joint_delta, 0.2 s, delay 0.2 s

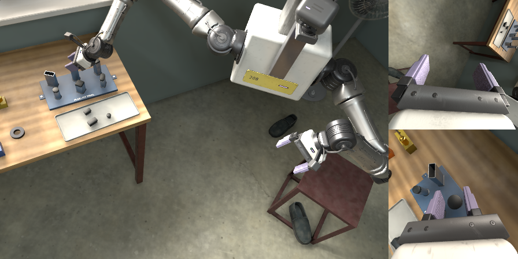R joints 52 119 -99 105 26 -42 -65, 149 -815 112, 15 -74 -66, -98 -20 0, 41. L joints 72 38 -49 126 89 -88 -125, 427 83 318, 17 -54 -83, -51 -77 39, 94. Torso joints 323. Camera 968 -264 1175, -53 2 -85, -22 96 16

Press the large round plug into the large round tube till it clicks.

R500500500500500500500460
